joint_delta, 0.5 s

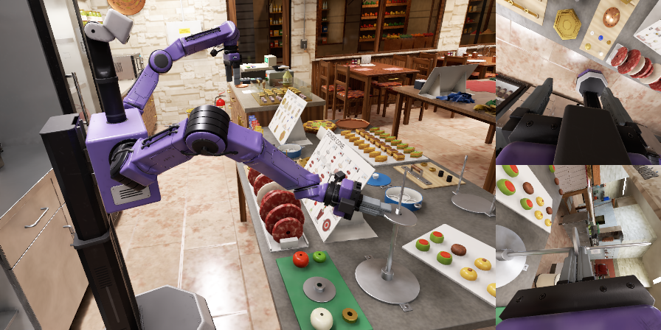R joints 136 42 4 92 6 63 29, 647 -580 235, 70 -69 -19, 13 -13 98, 6. L joints 146 11 7 45 32 -127 42, 576 319 457, 0 0 -100, 0 -100 0, 94. Torso joints 697. Base. Camera 85 -1065 693, 33 85 -42, 92 -39 -6

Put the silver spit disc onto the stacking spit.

R312576539427201442716494 L495499501494503496503500 B500500500
